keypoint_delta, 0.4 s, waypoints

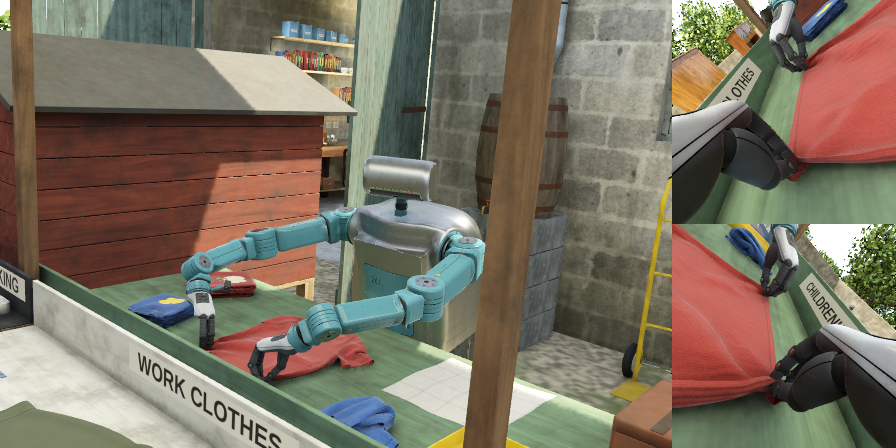R -297 696 1685, 5 98 -20, 27 -21 -94, 0, tips 16 44 122, 23 55 125, 4 53 124. L -124 697 1502, -20 98 6, 93 21 -31, 0, tips 14 -42 122, 17 -55 125, 4 -53 124. Base. Camera 718, 1 20 98, 100 -6 0

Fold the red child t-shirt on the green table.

R500491499500501499500501499t503519491i497484492m501494497 L499492501500499499500499499t504480491i503518492m501505498 B500500500
